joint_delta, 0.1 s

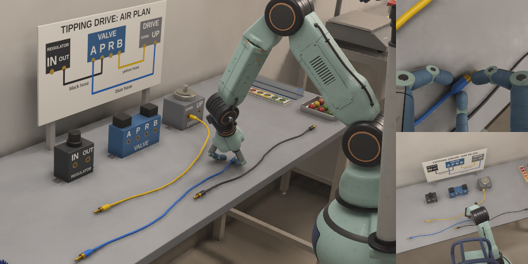R joints 15 30 121 117 -35 23, 353 -242 864, -10 -54 -84, -93 -26 27, 30, tips 0 -23 133, 20 12 132, -20 11 133. Torso joints 268. Base. Camera 76 1590 1769, 19 -89 -41, -96 -25 9

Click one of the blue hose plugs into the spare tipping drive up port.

R501504501500500508499t500500500i500500500m500500500 B500500500
